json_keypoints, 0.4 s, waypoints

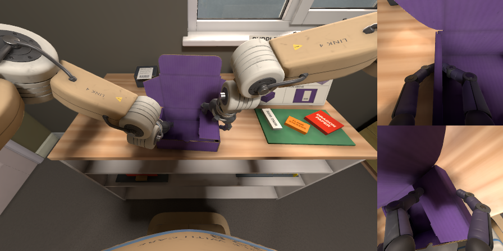R 470 -96 78, 49 7 -87, -55 -75 -37, 68, tips 0 -43 146, 0 42 147. L 501 109 21, 75 -3 -67, -4 -100 0, 4, tips 0 9 145, 0 -11 147. Base. Head 0 50. Camera 110 0 473, 64 0 -77, 0 -100 0
{"right": {"points": [411.9, -104.3, 182.0, 494.7, -63.1, 93.9, 446.1, -128.6, 61.3], "thumb": [0.0, -42.8, 146.3], "index": [0.0, 41.6, 146.5]}, "left": {"points": [411.4, 113.0, 101.1, 500.5, 97.4, 21.3, 501.4, 120.9, 21.3], "thumb": [0.0, 9.1, 145.4], "index": [0.0, -11.1, 146.5]}, "base": [0.0, 0.0, 0.000], "head": [-0.001, 0.873]}

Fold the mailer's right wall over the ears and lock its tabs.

{"right": {"points": [408.1, -80.1, 161.7, 478.4, -88.6, 64.3, 468.5, -105.6, 60.7], "thumb": [0.0, -5.1, 135.4], "index": [0.0, -9.2, 127.9]}, "left": {"points": [410.4, 113.1, 93.8, 503.3, 100.3, 18.3, 503.8, 120.3, 18.3], "thumb": [0.0, -4.5, 138.4], "index": [0.0, 11.9, 134.8]}, "head": [-0.004, 0.872]}
